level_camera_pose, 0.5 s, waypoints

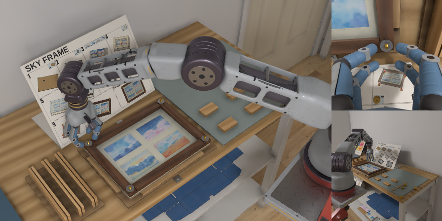R -258 1057 913, 0 100 0, -79 0 -62, 31, tips 18 -24 146, 18 23 147, -18 23 146, -18 -23 147. Base. Camera 1919, 0 72 70, 100 0 0
R435764478500600500421500438031t500500500i500500500m500500500r500500500 B500500500

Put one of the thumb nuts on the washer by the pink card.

R456759491500600500412500453031
